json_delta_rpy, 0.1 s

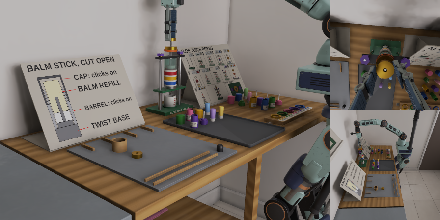R 655 203 333, 0 0 -100, 34 -94 0, 43. Base. Camera -432 1429 441, 65 -71 -26, -74 -68 1

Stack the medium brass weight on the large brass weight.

{"arm": {"position": {"x": 0.0, "y": 0.1, "z": -6.0}, "grip": 0.25}}
